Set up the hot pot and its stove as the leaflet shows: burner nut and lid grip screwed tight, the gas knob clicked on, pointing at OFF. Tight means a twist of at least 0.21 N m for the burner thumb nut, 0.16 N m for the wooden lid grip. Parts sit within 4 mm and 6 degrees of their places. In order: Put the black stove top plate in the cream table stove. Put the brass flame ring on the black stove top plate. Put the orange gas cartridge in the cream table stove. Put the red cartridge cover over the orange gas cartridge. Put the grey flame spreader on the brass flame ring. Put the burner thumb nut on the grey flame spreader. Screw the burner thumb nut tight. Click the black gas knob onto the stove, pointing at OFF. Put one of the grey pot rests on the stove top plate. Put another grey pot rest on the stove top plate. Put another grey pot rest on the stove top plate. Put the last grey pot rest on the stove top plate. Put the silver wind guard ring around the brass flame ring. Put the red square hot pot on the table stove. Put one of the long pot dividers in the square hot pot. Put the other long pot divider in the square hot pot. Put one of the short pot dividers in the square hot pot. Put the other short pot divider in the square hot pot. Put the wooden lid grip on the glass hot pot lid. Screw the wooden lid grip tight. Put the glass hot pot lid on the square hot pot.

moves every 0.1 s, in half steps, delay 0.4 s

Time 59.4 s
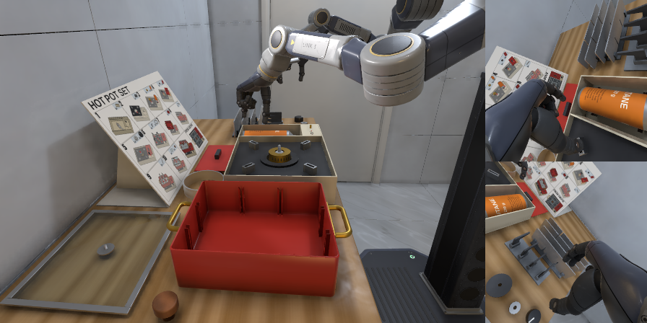C526 R542551538500600500402500478069t515505624i524588626m506588625r490540565l479539559e637531557 L502563456491599491572500431051t515499624i515408626m506457574r490460566l479460560e559520372

L486498479503464500500
L484498481504464498500
L486498479504464498500
L486500479503464500500
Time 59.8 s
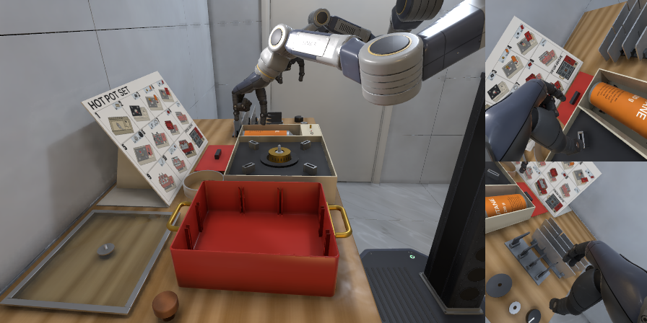C526 R542551538500600500402500478069t515505624i524588626m506588625r490540565l479539559e637531557 L498563452495600492589500454051t515499624i515408626m506457574r490460566l479460560e558520373

L486500479503464500500e495494514
L486498479504464498500
L486496479504464501500
L486498479504464501500
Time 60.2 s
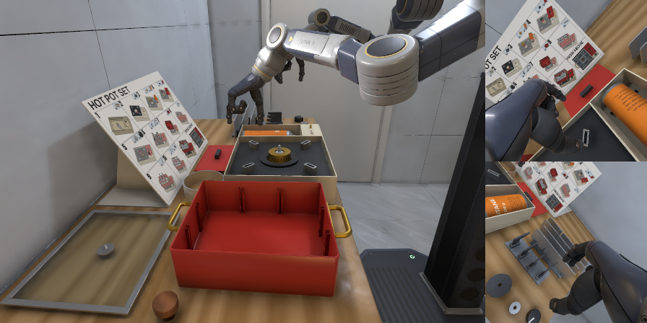C526 R542551538500600500402500478069t515505624i524588626m506588625r490540565l479539559e637531557 L495563449498600494597500477051t515499624i515408626m506457574r490460566l479460560e558521375

L487500480504464501500
L487504480503464500500
L487510480503468500500
L492518484502476501500
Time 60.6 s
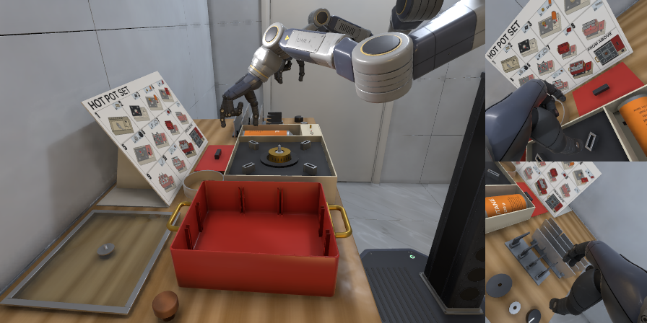C526 R542551538500600500402500478069t515505624i524588626m506588625r490540565l479539559e637531557 L491563444500600498600500509051t515499624i515408626m506457574r490460566l479460560e557520378

L499528492502488501500
L501526496e502506504
Le499498502
hold
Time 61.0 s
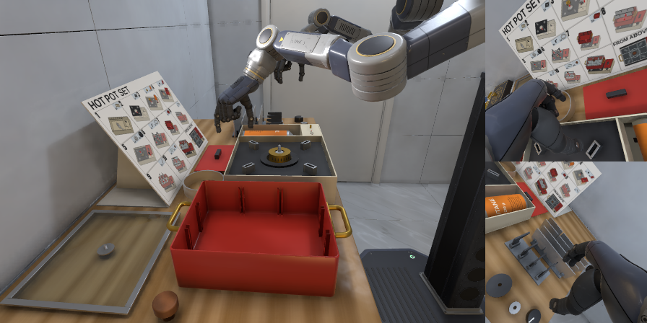C526 R542551538500600500402500478069t515505624i524588626m506588625r490540565l479539559e637531557 L489566441500600500595500530051t515499624i515408626m506457574r490460566l479460560e557521382

hold
hold
Lt500502500i501498500m500500504
Lt500506500i504493500m499495522
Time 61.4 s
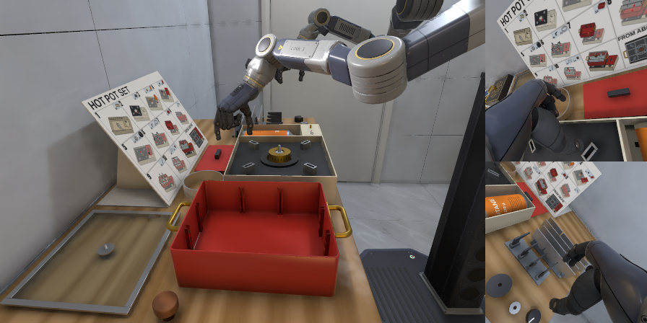C526 R542551538500600500402500478069t515505624i524588626m506588625r490540565l479539559e637531557 L488569441500600500595500530051t515499624i515408626m506457574r490460566l479460560e558521382

Lt500510499i506489499m498472544
Lt500511499i506492500m499448545
Lt500508499i505493499m499447529
Lm502461508
Lm502481500
hold
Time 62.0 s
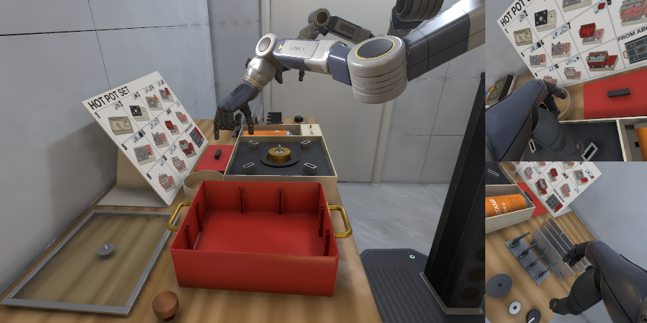C526 R542551538500600500402500478069t515505624i524588626m506588625r490540565l479539559e637531557 L488569441500600500595500530069t515506624i520399625m504445608r490460566l479460560e558521382

Lm501497500
B501502497
B504511487
B509523473
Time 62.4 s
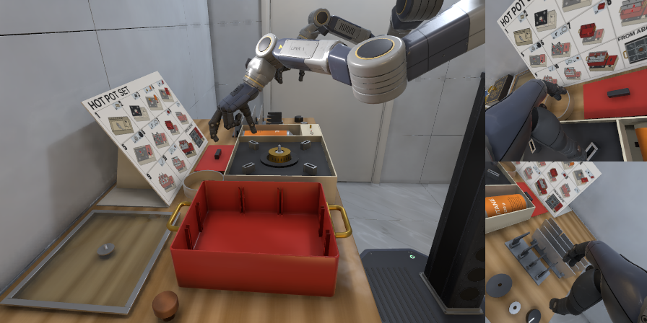C526 R542551538500600500402500478069t515505624i524588626m506588625r490540565l479539559e637531557 L488569441500600500595500530096t515512623i524394624m506394625r490460566l479460560e558521382

B515535459
B520544448
B523551440
B524554436
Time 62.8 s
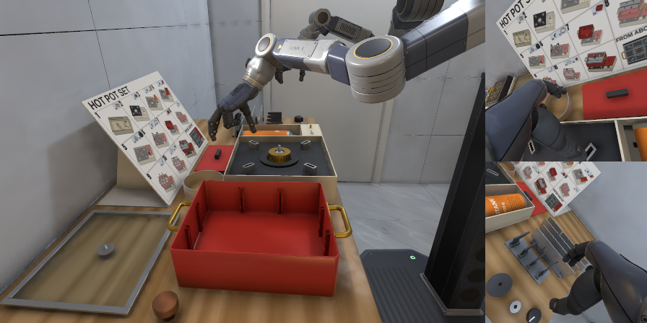C526 R545552538500600500402500482069t515505624i524588626m506588625r490540565l479539559e640531552 L487568444500600500597500526096t515512623i524394624m506393625r490460566l479460560e553521381

B524554435
B523551437
B521546444
B517538455
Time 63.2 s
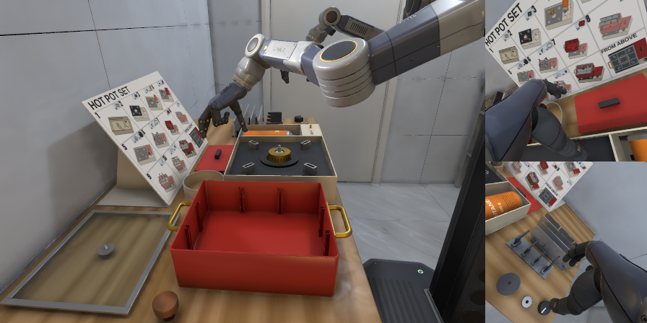C526 R551551533500600501400500497069t515505624i524588626m506588625r490540565l479539559e648531531 L479569449501600500599499511096t515512623i524394624m506393625r490460566l479460560e533521378

B511527468
L504498501 B506515482
hold
R508500503
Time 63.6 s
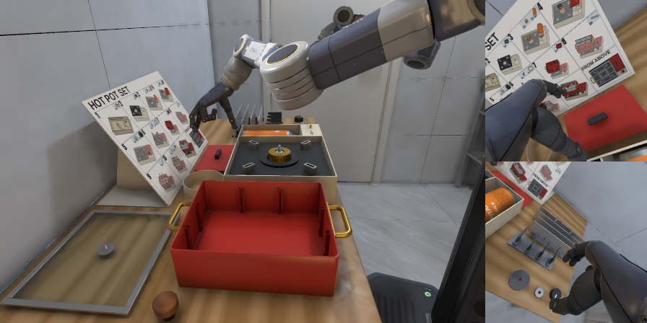C526 R558551529500600500401500516069t515505624i524588626m506588625r490540565l479539559e654531510 L472569459501600500600499492096t515512623i524394624m506393625r490460566l479460560e513521379

hold
hold
hold
hold
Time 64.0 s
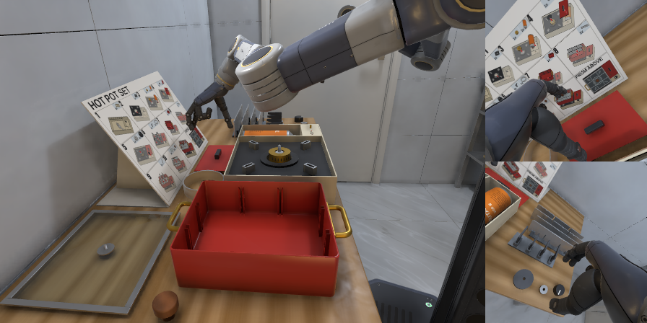C526 R560551528500600500402500520069t515505624i524588626m506588625r490540565l479539559e655531506 L471569462500600500599500488096t515512623i524394624m506393625r490460566l479460560e510521380

hold
hold
hold
hold
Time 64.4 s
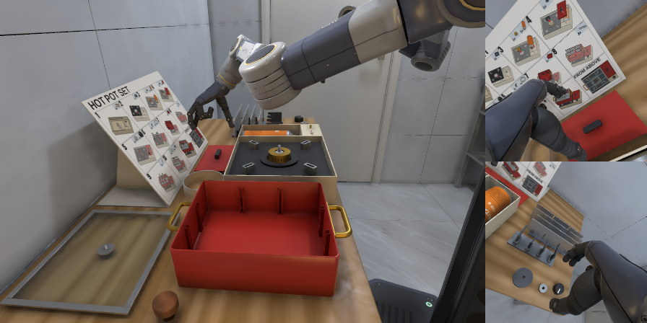C526 R560551528500600500402500520069t515505624i524588626m506588625r490540565l479539559e654531506 L471569462500600500599500488096t515512623i524394624m506393625r490460566l479460560e510521380

L500478497t500488501i500507501m500508500
L500458497t500484501i500512501m500512500
L502456501t500485501i500513501m500512500
L504472505t500488500i500511500m500512500
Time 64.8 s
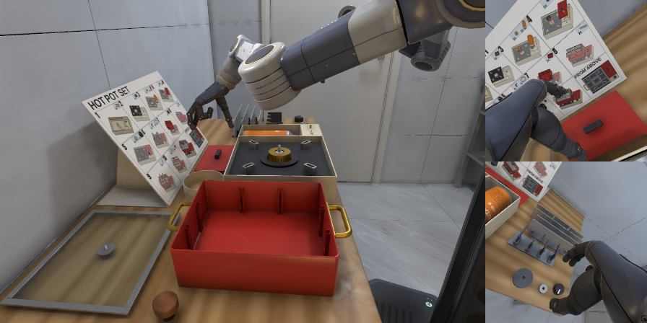C526 R560551528500600500402500520069t515505624i524588626m506588625r490540565l479539559e654531506 L471569462500600500599500488096t515512623i524394624m506393625r490460566l479460560e510521380

L504520505t500486500i500511500m500512500
L502572501t500486500i500510500m500512500
L501590498t500487500i500511500m500512500e516532499
L501578496t500490500i500511500m500512500e513526500
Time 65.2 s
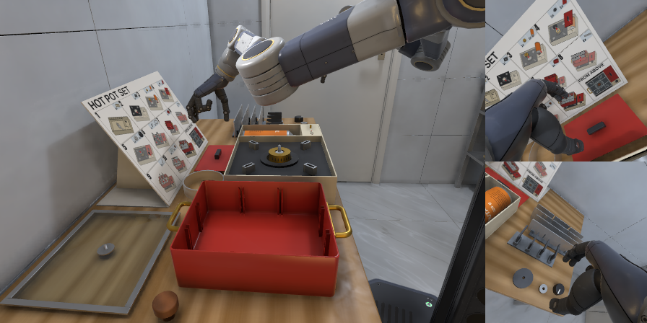C526 R560551528500600500402500520069t515505624i524588626m506588625r490540565l479539559e654531506 L471561462500600500599500488075t515497624i523407626m506405625r490460566l479460560e509518381

L501556496t500491500i500512500m500512500e512520501
L502534497502500501500t500502500i500502500m500502500
L501514498t501493499i500505499m500504499r500500499l500500499
L501504498t500499500i500505500m500504500r500500499l500501500
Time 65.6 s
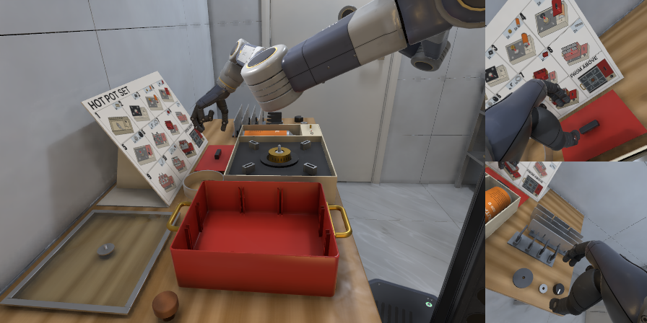C526 R560551528500600500402500520069t515505624i524588626m506588625r490540565l479539559e654531506 L471578463501600500599499488043t515480624i523422626m506422625r490460566l479460560e512525381

Lt501493499i500506499m500505499
Lt501484496i499510498m500509498r500500498l500500498
L502500497t500498500i500502500m500501500r500500501l501500500
L506510495t500491498i500505499m500505499r500500499l500499499
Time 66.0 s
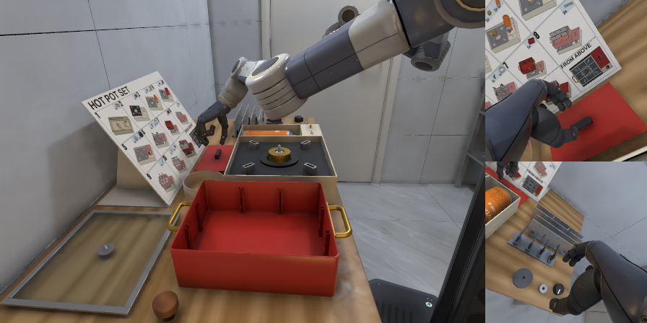C526 R560551528500600500402500520069t515505624i524588626m506588625r490540565l479539559e654531506 L471583463500600500599500488030t515474624i523430625m506429625r490460566l479461559e513527381

L512522494t499509502i501496501m500498501r500500502l500500501
L511532496r500500501l500500501
L507534498m500497501
L504530495
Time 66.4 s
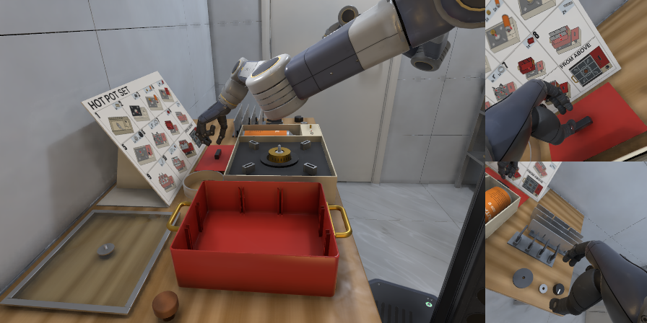C526 R560551528500600500402500520069t515505624i524588626m506588625r490540565l479539559e654531506 L472584463500600500599500488017t516467623i523436625m506434624r490460565l479461559e513527381

L501520496
L501510498
hold
hold
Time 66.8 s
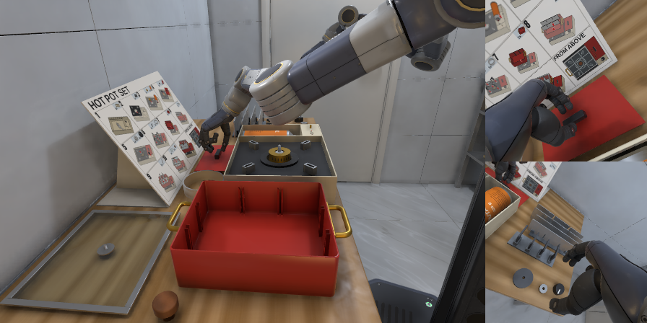C526 R560551528500600500402500520069t515505624i524588626m506588625r490540565l479539559e654531506 L473591463500600500599500488025t515473624i524433625m506433625r490460566l479461560e515530381

Lt500496500i500503500m500504500
Lt500495500i500504500
Li500504500m500504500
Lt500496500i500504500m500504500
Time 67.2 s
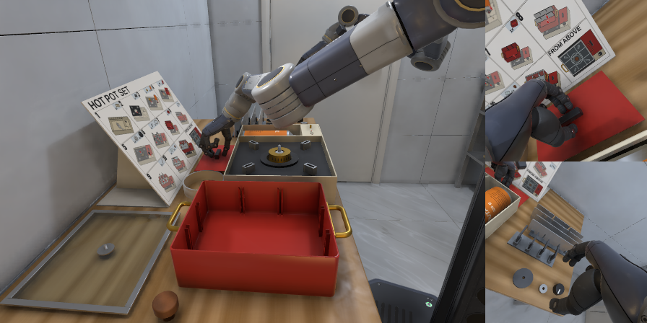C526 R560551528500600500402500520069t515505624i524588626m506588625r490540565l479539559e654531506 L473593463500600500599500488026t515473624i524433625m506433625r490460566l479461560e516531382

Lt500497500i500504500m500504500
Lt500497500i500504500m500505500
Lt500497500i500505500m500505500
Lt500501500i499500500m500501500
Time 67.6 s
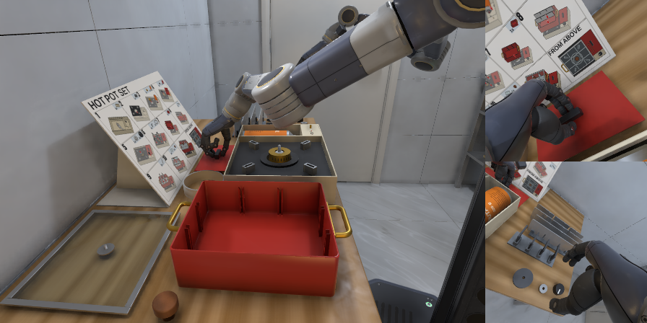C526 R560551528500600500402500520069t515505624i524588626m506588625r490540565l479539559e654531506 L473593463500600500599500488016t515469624i524437625m506437625r490460566l479461560e516531382

Lt501490497i499504499m500504498r500500499l500500499
Lt502479492i498508496m499508495r500500497l500500497
Lt503472488i498513495m499512494l501500497
Lt503474489r500500497
Li498513495m499512494r500500497l501499497
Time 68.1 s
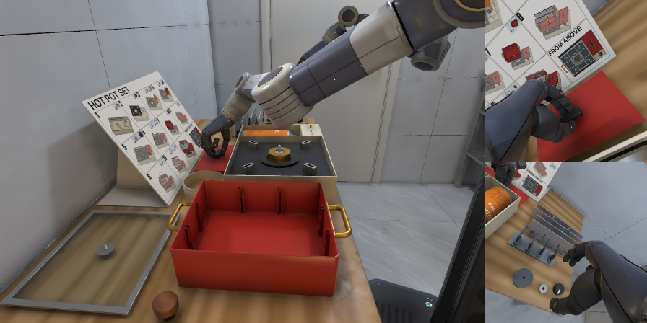C526 R560551528500600500402500520069t515505624i524588626m506588625r490540565l479539559e654531506 L473593463500600500599500488011t515466624i523441625m507441625r490460566l479461559e516531382

hold
Lr500500497
L501494496r500500497l500500498
L501478496
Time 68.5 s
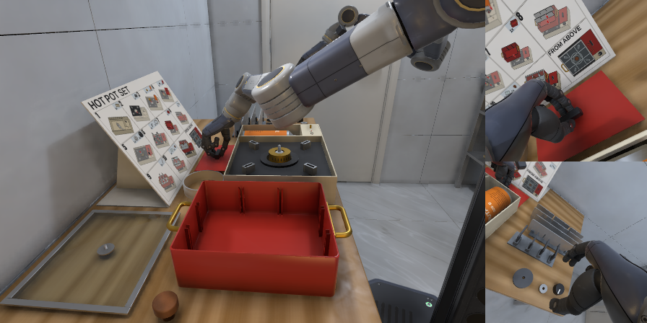C526 R560551528500600500402500520069t515505624i524588626m506588625r490540565l479539559e654531506 L473593463500600500599500488008t515465624i524441625m506441625r490460562l479461556e516531382

L500458497
L500434500r500499498l500499498e483472500
L501414498e478464499
L504400498499504502500e478462499
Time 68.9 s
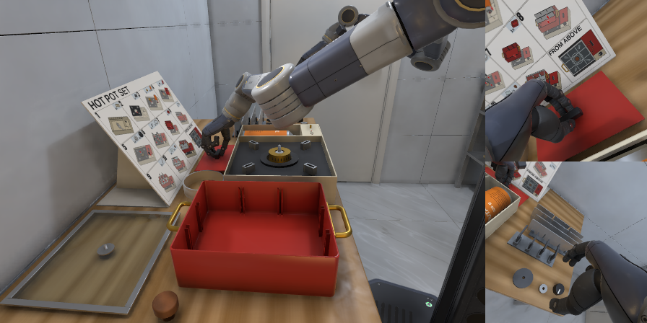C526 R560551528500600500402500520069t515505624i524588626m506588625r490540565l479539559e654531506 L473590462500600500599500488008t515465624i524441625m506441625r490460559l479460553e515531381

L508398499498508499500r499499499l500499499e480462497
L517408500498518499500e482466494
L526426502498528499500e485474486
L533448502498532499500r500498499e489484484
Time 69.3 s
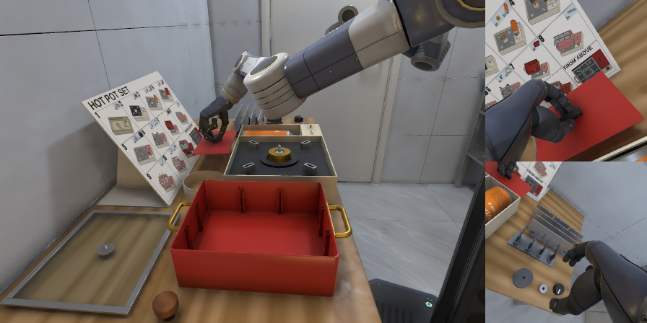C526 R560551528500600500402500520069t515505624i524588626m506588625r490540565l479539559e654531506 L474571463499600500599501486008t515464624i524441625m506441625r490459557l478459551e511524380

L533466502498534499500e492492484
L535480504498536499500e494496485
L534486505498536499500
L535492504497536498500
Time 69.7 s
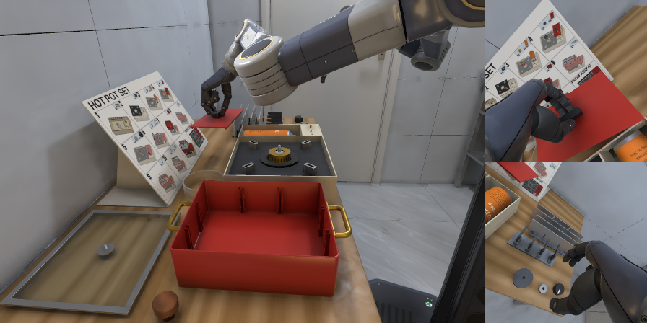C526 R560551528500600500402500520069t515505624i524588626m506588625r490540565l479539559e654531506 L479557463500600499595500468008t515464623i524441625m506441625r490458556l478458551e507518377

L533496502497534498500
L533498502498534499500
L535498504498534499500
L533498502498534499500
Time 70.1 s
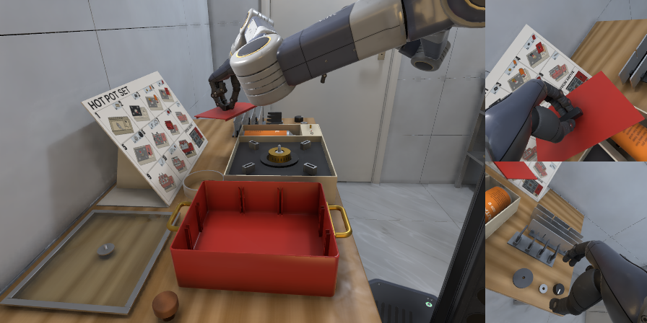C526 R560551528500600500402500520069t515505624i524588626m506588625r490540565l479539559e654531506 L487554465500600496580497441008t515464623i524441625m506441625r490457556l478458551e506518373

L533496502498536499500e497498490
L533498502498536499500e496496492
L535498504499534502500e498498496
L535498504499534502500t502475490
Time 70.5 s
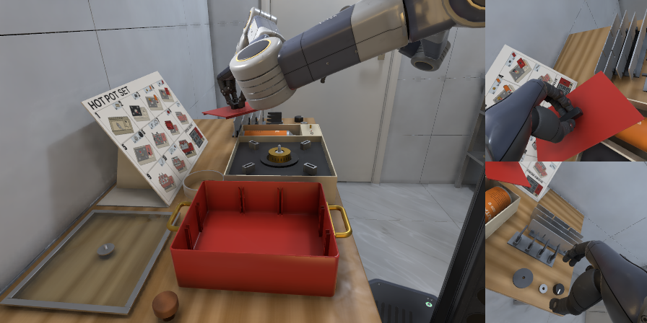C526 R560551528500600500402500520069t515505624i524588626m506588625r490540565l479539559e654531506 L494554466500600495564496424008t515464623i524441625m506441625r490457556l478458551e506519371

L533498502498534499500
L533496502498534499500
L535496504497534500500
L535498504499536502500
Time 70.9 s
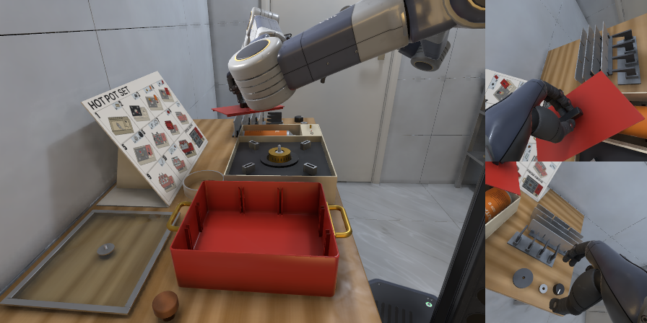C526 R560551528500600500402500520069t515505624i524588626m506588625r490540565l479539559e654531506 L502554467497600493538495408008t515464624i524441625m506441625r490457556l478458551e506519370

L535498504499536502500
L536502502497534500500e500496507
L533510502497532500500e501498508
L524534501500526500500e508516503
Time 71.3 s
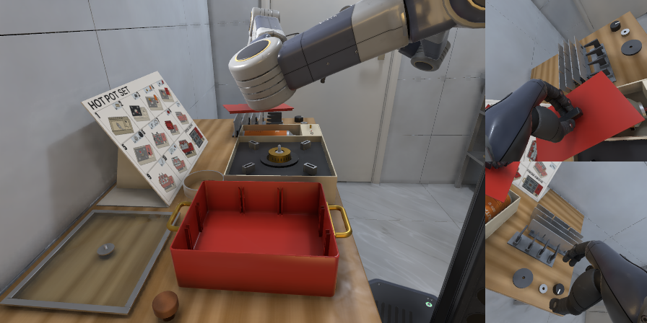C526 R560551528500600500402500520069t515505624i524588626m506588625r490540565l479539559e654531506 L508554469495600492515493401008t515464624i524441625m506441625r490457556l478458551e506519371

L516556499500518500500e511526498
L508550499
L504534498
L502518497
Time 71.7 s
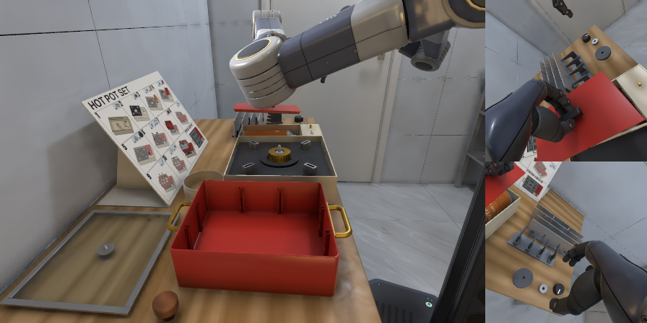C526 R560551528500600500402500520069t515505624i524588626m506588625r490540565l479539559e654531506 L515558470493599492491492401008t515464624i524441625m506441625r490457556l478458551e507520372

hold
hold
L502508497502500501500
L505518496504500501500
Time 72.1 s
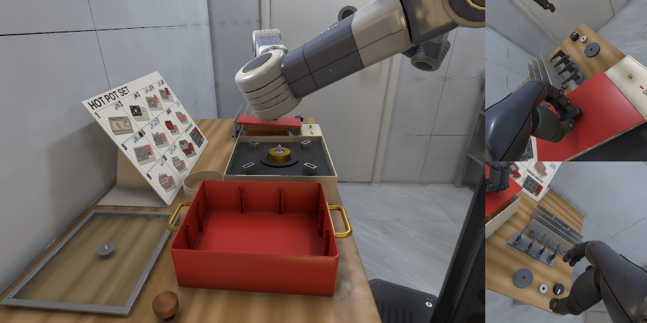C526 R560551528500600500402500520069t515505624i524588626m506588625r490540565l479539559e654531506 L516567470492599492488491401008t515464624i524441625m506441625r490457556l478458551e509524371

L505514496
L501506498
hold
L503498502
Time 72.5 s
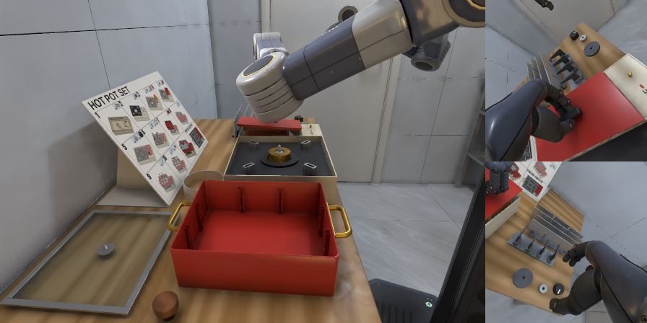C526 R560551528500600500402500520069t515505624i524588626m506588625r490540565l479539559e654531506 L516569470492599494488493401008t515464624i524441625m506441625r490457556l478458551e509526371

L502498504
L502500501504500501500
L501502496508500499500
L500502493511500498500
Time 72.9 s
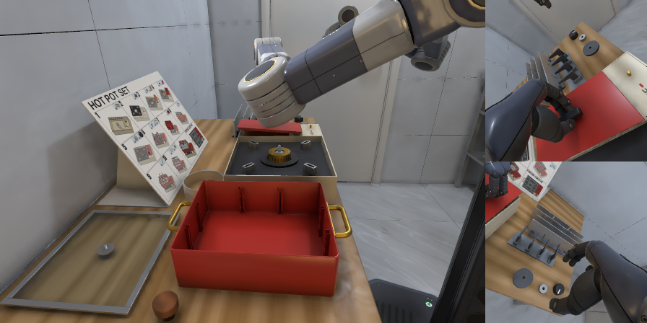C526 R560551528500600500402500520069t515505624i524588626m506588625r490540565l479539559e654531506 L517570470492600494488493401008t515464624i524441625m506441625r490457556l478458551e510526371

L502500494511500498500
L505500494
L508500493503500500500
L509500492501500498500
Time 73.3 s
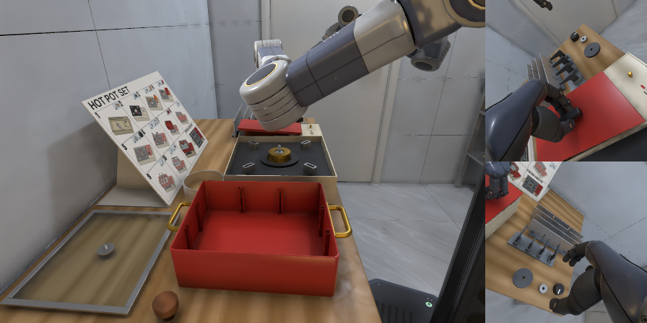C526 R560551528500600500402500520069t515505624i524588626m506588625r490540565l479539559e654531506 L516571471492600499488498401008t514464624i524441625m506441625r490457556l478458551e510529368

L505502494499500494500
L502504497499500492500
L502506497499500492500
L501506496500500493500
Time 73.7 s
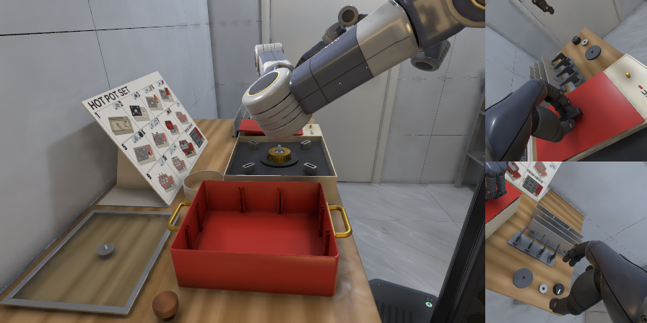C526 R560551528500600500402500520069t515505624i524588626m506588625r490540565l479539559e654531506 L518571470494600502488502401008t514464624i524441625m505441625r490457556l478458551e511531366

L500506497
L500504497
L500500497498500499500
hold
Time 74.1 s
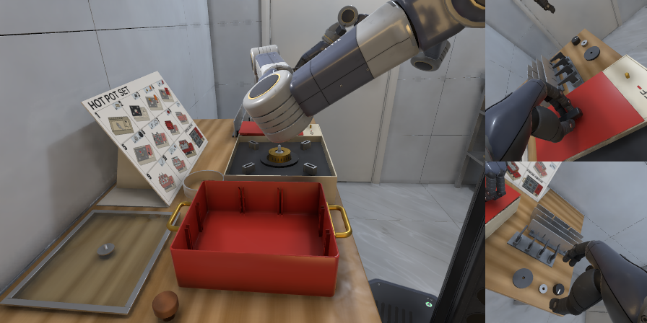C526 R560551528500600500402500520069t515505624i524588626m506588625r490540565l479539559e654531506 L517573470499600502488502401008t514464624i524441625m505441625r490457556l478458551e512532366

hold
L501500498t501487496i499507498m500506498
Lt499500500i500501500m500501500
Lt500501500i500498500m500498500
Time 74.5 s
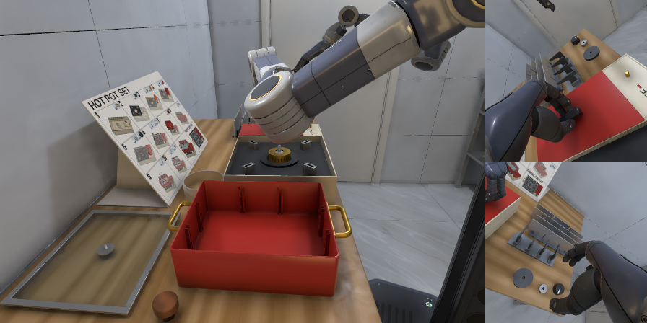C526 R560551528500600500402500520069t515505624i524588626m506588625r490540565l479539559e654531506 L517574470500600501488501401008t514464624i524441625m505441625r490457556l478458551e512532366

Lt500502500i500497500m500497500
L501500496t500503500i500496500m500496500
Lt500506500i500495500m500495500r500501502l500501501
Lt501507500r500503503l501503503
Lt501506500r500502506l501502505
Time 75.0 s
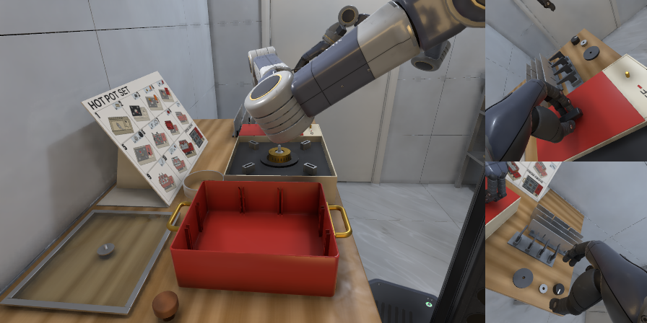C526 R560551528500600500402500520069t515505624i524588626m506588625r490540565l479539559e654531506 L517574470500600501488501401013t514467624i524439625m506439625r490457556l478458551e512532366

Lt501505500m501499500r500501504
Li500499500l500500502
R499504494500496500500t500504500i500499500m500498500 L501486498r500499504l500500503e493490500
R497514490500490500500t500509500i500497500m500496500r500501499l500500499 L501466498t501500500e489480502
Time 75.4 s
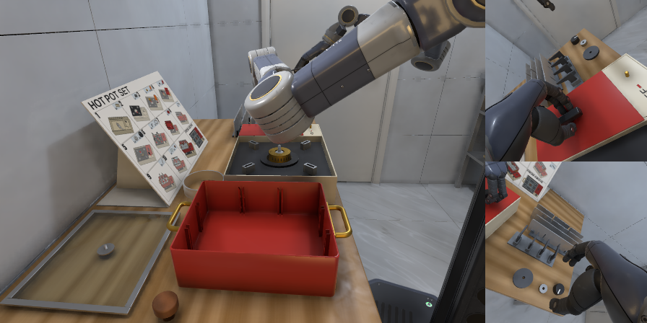C526 R560551528500600500402500520069t515505624i524588626m506588625r490540565l479539559e654531506 L517574470500600501488501401024t515473624i524435625m506434625r490460559l479461554e512532366

R492528487500482500500t500504500i500499500m500498500r499500500l500500501 L496452482500496500500t500498500l500500503e487482488
R490540483500474500500t500498500m500501500r500500501 L489448454500490500500t500497500r500500502e489488462
R487548478502470501500m500502500l500500501 L481458428500486500500r500501501e494498438
R485552476502466501500 L477474410500482500500l501500501e504508418
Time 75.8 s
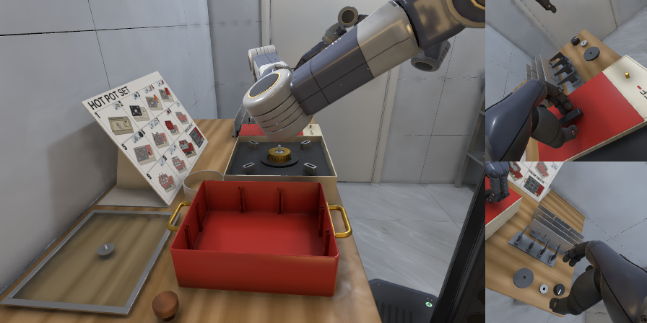C526 R559554527500600500401500515062t515510624i524587626m506586625r490540565l479539559e654531505 L517569469500600501488501401027t515475624i524434625m507434625r490459564l478461558e511530366

R485554476500464500500 L476488399500480500500e515516411
R485554476500466500500 L474490398498480499500e523516410
R488558479500470500500 L476490399498478499500e529514414
R490566483500474500500 L476490399498478499500e537512415
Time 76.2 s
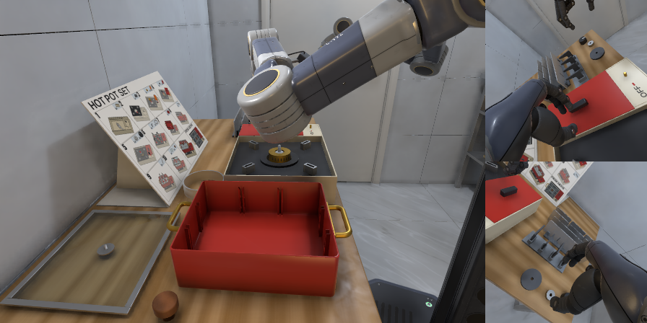C526 R557564523500600500400500494066t515507624i524587626m506587625r490540566l479539560e652535504 L513562456499600502499502400024t515473624i524434625m507434625r490459566l478461559e510529353

R494560488500484500500 L474490398498480499500e541510418
R498544493500494500500 L474490398498480499500e546508422
R500524497 L474490398499478502500e551506426
R501508498 L475490401497478500500
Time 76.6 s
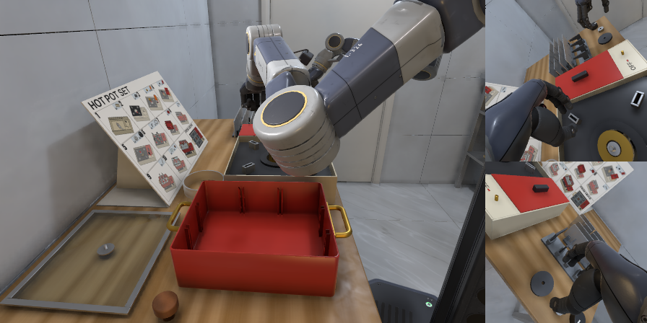C526 R553579518500600500405500469066t515506624i524587626m506587625r491540566l479539560e648539502 L506559431500600502518502402024t515473624i524434625m507434625r490460566l479461560e517533333

L475490401498480499500
L475490401498480499500
L473490400498478499500e562498447
L474490398500478500500e562494454
